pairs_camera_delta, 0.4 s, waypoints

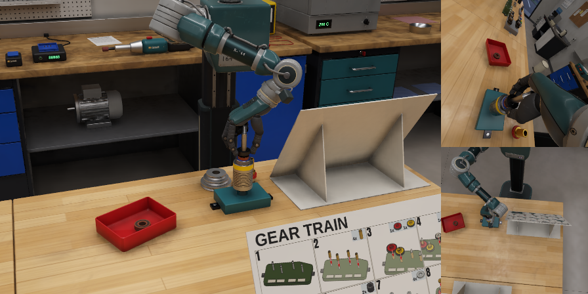R 58 6 1364, -1 92 40, -100 1 -5, 29, tips 15 23 124, 23 67 126, 6 68 125, -10 43 56, -22 42 51. Base. Camera 1583, 1 -91 -41

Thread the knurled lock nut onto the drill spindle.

position x=+1 y=+2 z=+1 rotation rx=+0.2 ry=+7.6 rz=+3.0 grip=+4 thumb thumb_x=+0 thumb_y=-3 thumb_z=+0 index index_x=+0 index_y=+1 index_z=+0 middle middle_x=+0 middle_y=+2 middle_z=+0 ring ring_x=+0 ring_y=+0 ring_z=+0 little little_x=+1 little_y=-1 little_z=+0 | base forward=+0 left=+0 turn_left=+0.0
